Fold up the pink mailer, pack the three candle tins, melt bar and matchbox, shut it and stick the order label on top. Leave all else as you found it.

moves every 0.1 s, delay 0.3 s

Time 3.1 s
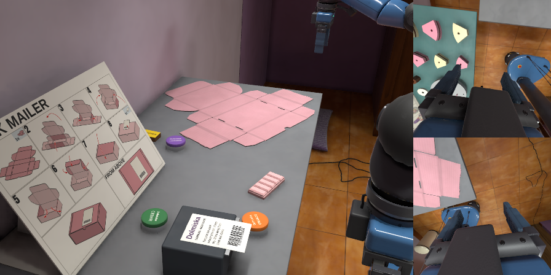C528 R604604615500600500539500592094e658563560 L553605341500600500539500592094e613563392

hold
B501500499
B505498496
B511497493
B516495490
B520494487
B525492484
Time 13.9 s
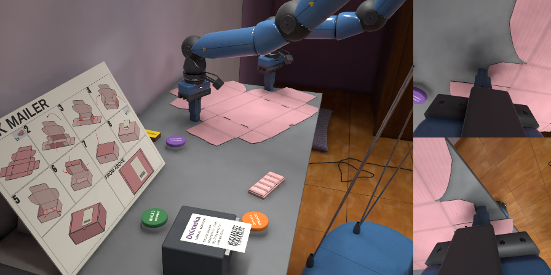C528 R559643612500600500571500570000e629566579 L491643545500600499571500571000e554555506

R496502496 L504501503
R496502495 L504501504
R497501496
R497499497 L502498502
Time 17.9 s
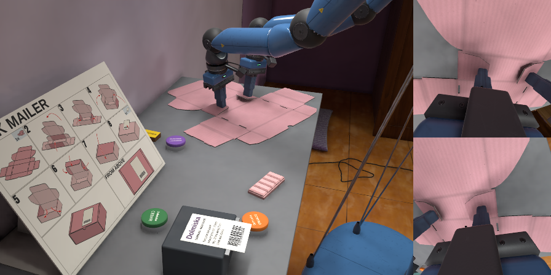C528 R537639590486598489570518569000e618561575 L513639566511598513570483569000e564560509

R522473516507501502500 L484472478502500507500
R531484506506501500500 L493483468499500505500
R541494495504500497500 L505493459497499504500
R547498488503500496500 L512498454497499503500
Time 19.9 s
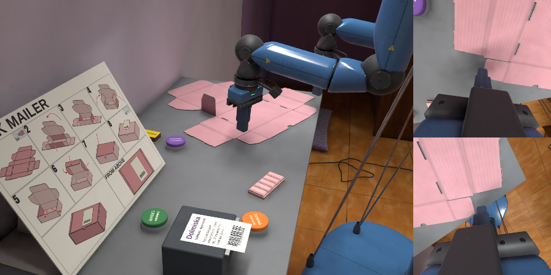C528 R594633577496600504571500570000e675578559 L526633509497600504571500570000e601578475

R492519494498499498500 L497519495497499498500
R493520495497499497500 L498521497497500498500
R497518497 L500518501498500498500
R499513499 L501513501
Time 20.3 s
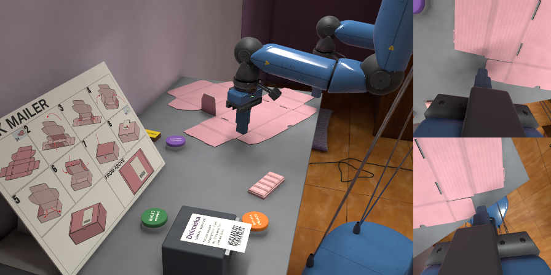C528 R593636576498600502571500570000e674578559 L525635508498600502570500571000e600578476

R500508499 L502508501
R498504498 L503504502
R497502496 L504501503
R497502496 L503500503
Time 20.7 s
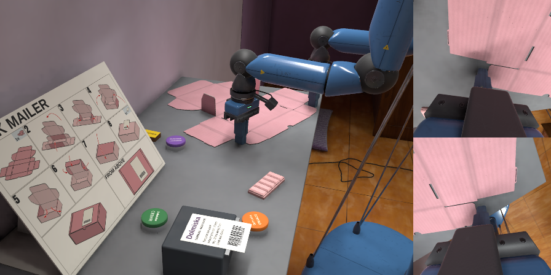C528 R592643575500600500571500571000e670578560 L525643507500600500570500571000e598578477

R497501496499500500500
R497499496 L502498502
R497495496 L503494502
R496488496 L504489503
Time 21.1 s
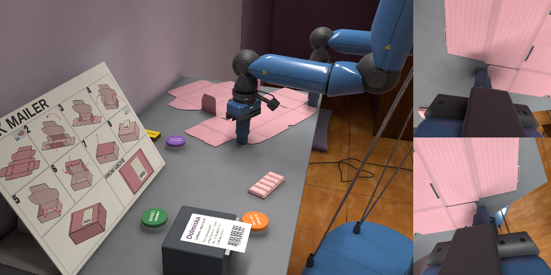C528 R591643574500600501571499571000e670578560 L526643508500600499570501571000e599578476

R494483495 L506484505
R493481493 L508482507
R491482492 L509483508
R489484491 L510487509
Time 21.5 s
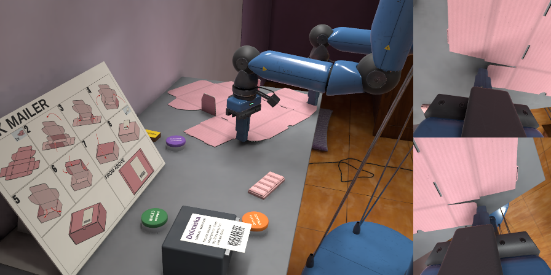C528 R591640574501600501571499571000e669578560 L526640509499600499570501571000e599578476

R489487491 L510490509
R495491496499500502500 L505492504502500498500
R502496503498500503500 L498497497503500497500
R509509510496500504500 L490509490504500496500
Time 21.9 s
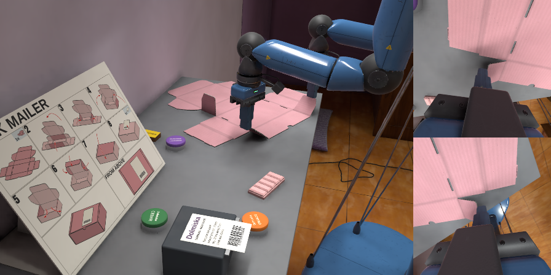C528 R588632571501600501571499571000e667578560 L529632511499600499570502571000e600578476

R513521513495500504500 L488521487504500495500
R510527508496501504500 L492527491504500496500
R503526502497501504500 L497525498504500497500
R499517498497500504500 L502517502503500497500
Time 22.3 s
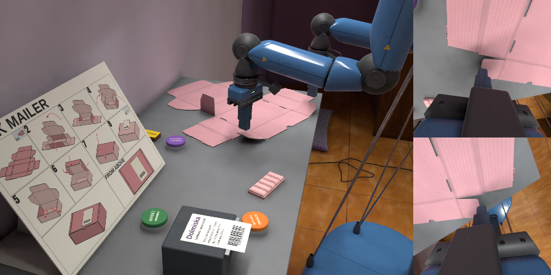C528 R590634573497600496571505571000e670579560 L527634509504600503570495571000e599578476

R496506497497500503500 L504507503503500497500
R496497497497500503500 L504497504503500497500
R495491496497500504500 L504490504503500497500
R494486494497500504500 L505486506503500497500
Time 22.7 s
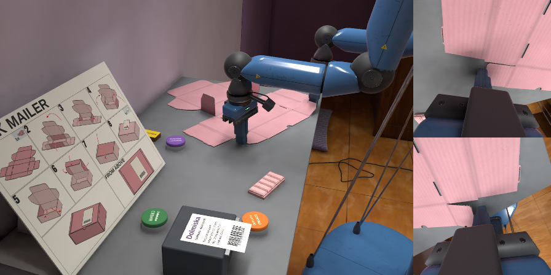C528 R591643574491599491570513570000e674578559 L526643508509599509570487571000e596578477

R492485492497500503500 L508485508503500497500
R489489489499500501500 L511489511
R487493487501500499500 L513494513499500501500
R484496484501500498500 L516496515
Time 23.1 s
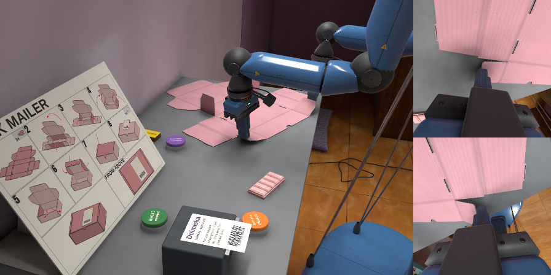C528 R589638572486598486570520569000e674578559 L528638511514598513569481570000e596578477

R483496483501500498500 L518497517499500501500
R481495482 L519496519499500501500
R480497480 L520497520
R480502480 L520502520
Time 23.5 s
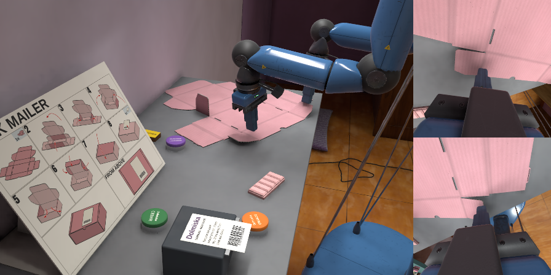C528 R582636565487598487570518569000e670578560 L534635517513598513569482570000e599578476

R482507482 L518507518
R486511486 L515512514
R490514490 L510514510
R494512494 L506512505
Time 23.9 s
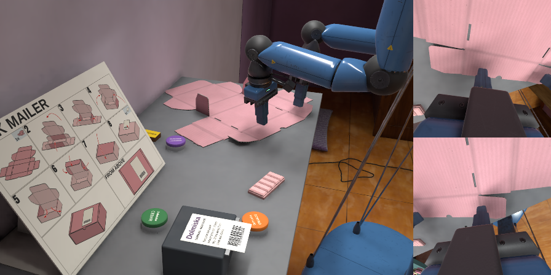C528 R574636557488599488570517569000e662578560 L543635526512599511569483570000e603578475

R498507498 L502507502501500500500
R500495500501500502500 L500496500502500501500
R502483502503500503500 L498483498503500503500
R507473506504500504500 L495472494504500504500
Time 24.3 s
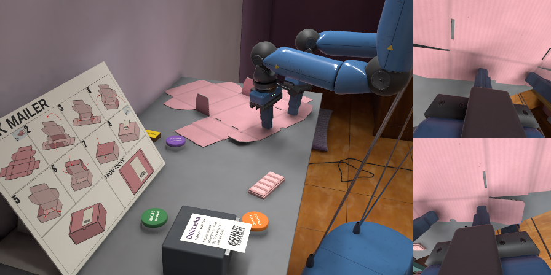C528 R570641553488599488570517569000e657577560 L547641529513599512569483570000e604578475

R511468510505500504500 L491467490504500505500
R515469515506500503500 L485469485503500506500
R518474517507500502500 L482474482502500507500
R512485512505500501500 L488485488
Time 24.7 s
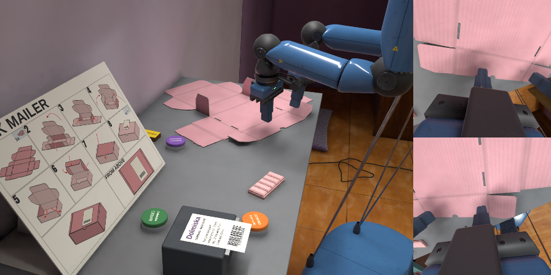C528 R572632555483598492569518570000e661578560 L545632528508598517570483569000e606578473

R504495505
hold
hold
hold
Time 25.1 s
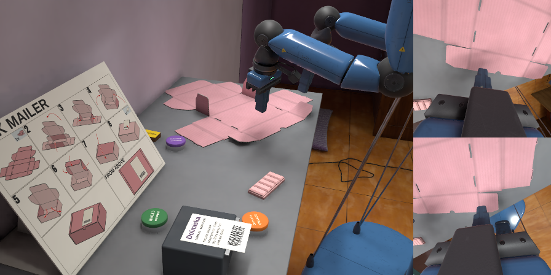C528 R578623560480598500569514571000e668578560 L540623522501598520571486569000e608578472

hold
R489499492497501499500 L494493496499500500500
R476498484494502498500 L487487491498501500500
R466501479492503497500 L476490483496501499500
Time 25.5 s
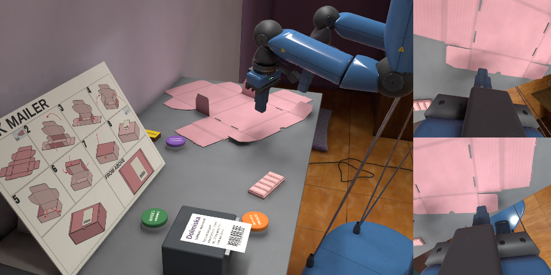C528 R577623560480598500569514571000e668578560 L539623522501598519571486569000e608578472

R462507476491503497500 L468497478494502498500
R471520481493502498500 L468500477494502498500
R484532489496501499500 L471500479495502498500
R495534496 L476499482495501499500
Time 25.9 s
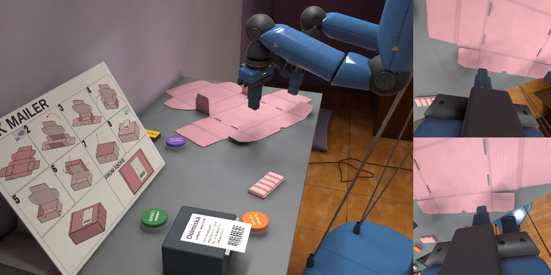C528 R566624553483598491572518567000e657578560 L532619516502599515572489568000e603578475

R501530500 L480499485495501500500
R502523501 L485499489497501499500
R500517500 L488499492498501499500
R499509500 L493500495
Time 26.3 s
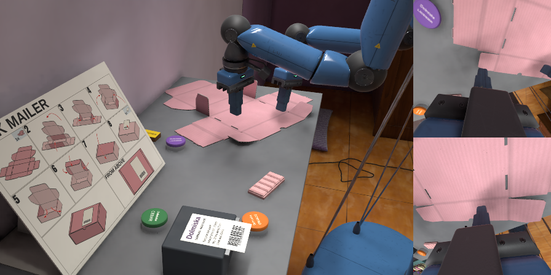C528 R560637549485598486573520565000e648576559 L520620508505600507573492567000e592577478

hold
hold
hold
hold
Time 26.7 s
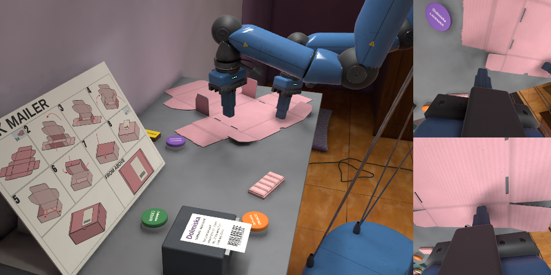C528 R560642549485598486573520565000e648576559 L516620505506600505574492567000e587576479

hold
L499500501
L498500501
hold
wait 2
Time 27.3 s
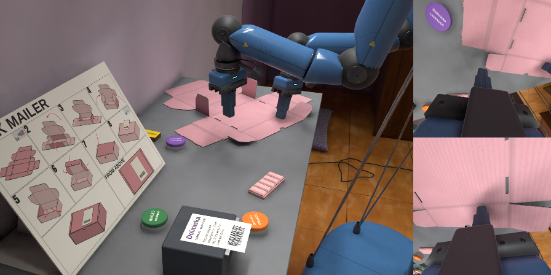C528 R560642549485598486573520565000e648576559 L516620505506600505574493567000e587576479

L500512500
L501524501
L502531501
L501533502
L501531502
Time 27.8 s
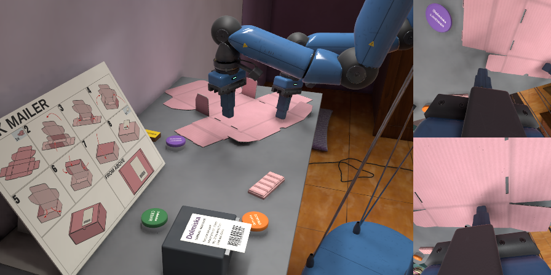C528 R560642549485598486573520565000e648576559 L515621505505600505574493567000e587576479

L502527502
L503521502
L503515503
L504507504503500497500
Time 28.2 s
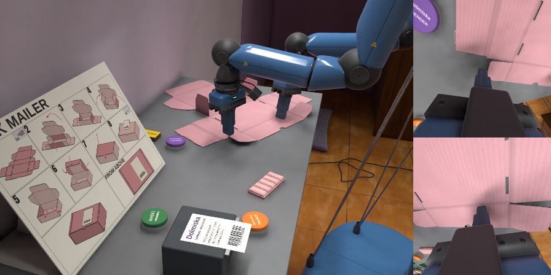C528 R560642549485598486573520565000e648576559 L516635506506600505574493567000e589577479

L505500505506500493500
L504494505507500492500
L505491505506500493500
L507488507
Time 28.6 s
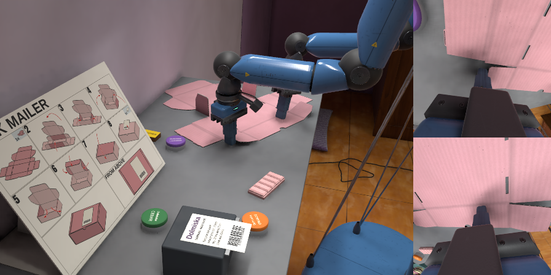C528 R560642549485598486573520565000e648576559 L518642507508599506574490566000e589577479

L510488509500500500500
L513493512499500501500
L517498515499500501500
L520500517499499501500
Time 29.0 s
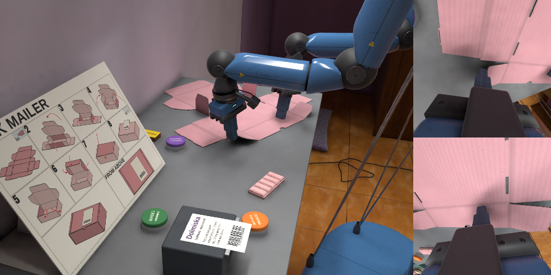C528 R560642549485598487573520565000e648576559 L519638508516598514573479565000e587576479

L520498518499500501500
L521498519
L522500520
L523505521
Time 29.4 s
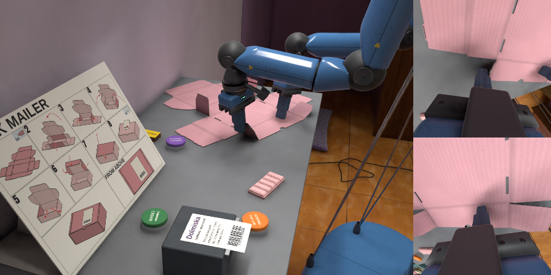C528 R560642549485598487573520565000e648576559 L525635514513598512573482566000e592577479

L521509519
L516512515
L511514510
L505513505
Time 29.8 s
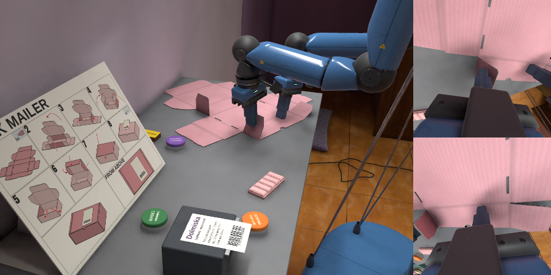C528 R560642549485598487573520565000e648576559 L535635522513599511574483566000e597578478

R500501500 L501508502
R500491500 L499496500501500501500
R500478500 L498484498503500503500
R500466500 L494473494504500504500
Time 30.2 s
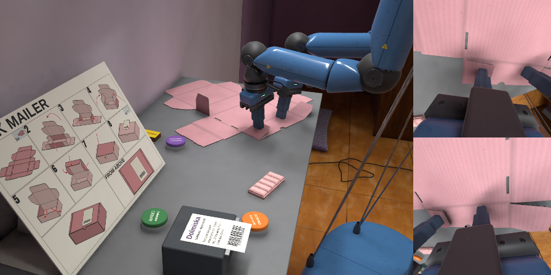C528 R560642549485598487573520565000e648576559 L540640527513599511573483566000e599578477

R501463499 L490467490505500504500
R501467499 L484468486504500506500
R500474500 L481474484502499507500
R499486501 L487486489501499504500
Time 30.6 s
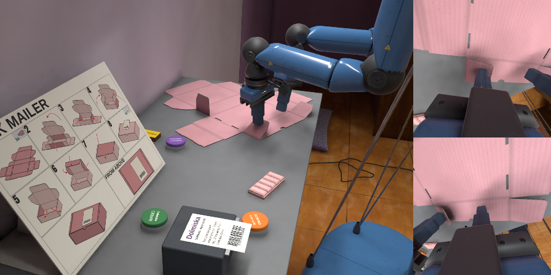C528 R560633549485598486573521565000e649576559 L539634526509598515574483565000e602578476

R499496500 L496496496
R500500500
hold
hold
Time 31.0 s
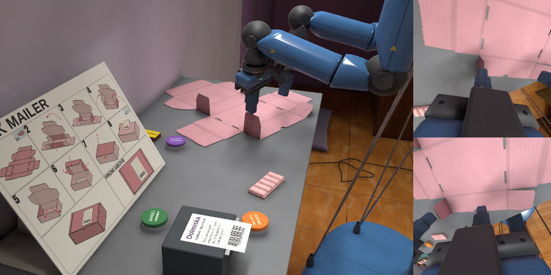C528 R560622549485598486573521565000e648576559 L532623520501598520575486565000e603578475

hold
hold
hold
hold
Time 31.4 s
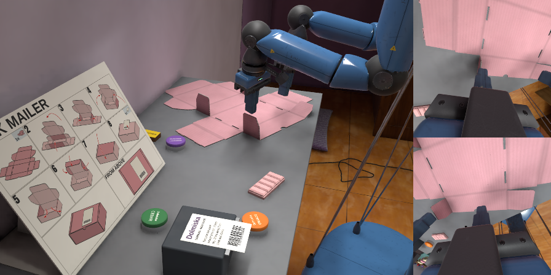C528 R560622549485598486573520565000e648576559 L532623520501598519575486565000e603578475

R509495506501500499500 L508499509499500497500
R519490514501500498500 L515499520497500494500
R530493522502500497500 L519505527496500491500
R537498527503500496500 L520514528497500491500
R538500528504500496500 L514524519498500494500
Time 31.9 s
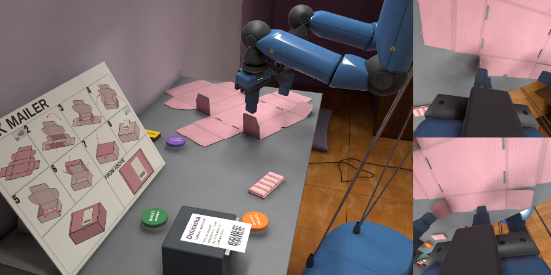C528 R561621550485598487573520565000e649576559 L533623522503598519574485565000e602578475

R536500527504500496500 L505531508499500497500
R531501523503500497500 L501530501
R526501518503500497500 L500525499
R520500514 L500520499
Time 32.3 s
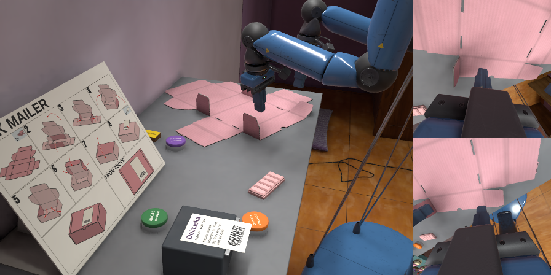C528 R576619561490599491574514566000e660578561 L541629532514598514572480566000e598578479

R514500510501500498500 L500515500
R507500506 L500507500
L500503500
hold
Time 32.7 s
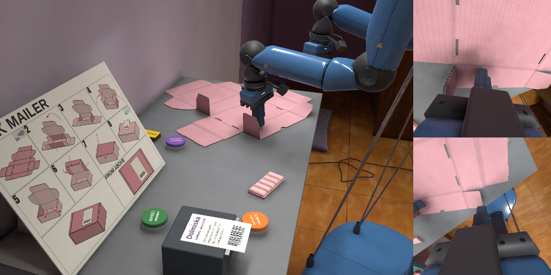C528 R588619569494600495574508566000e668578560 L541641532516598514572479566000e597578479

hold
hold
hold
R499500500
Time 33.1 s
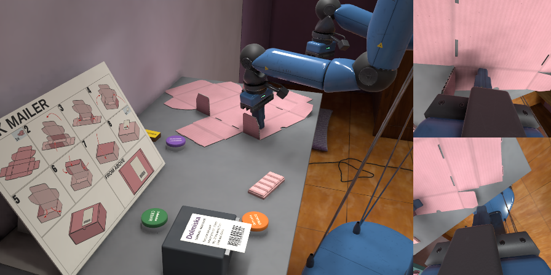C528 R590619571495600495574507567000e669578560 L541642532515598514572480566000e597578479

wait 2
R499512500
R498524500
R498531499
R498533499
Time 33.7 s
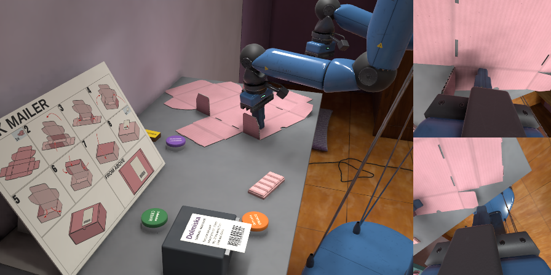C528 R589620571495600495574507566000e669578560 L541642532515598514572480566000e597578479

R498531499
R498526498
R497520497
R496515497
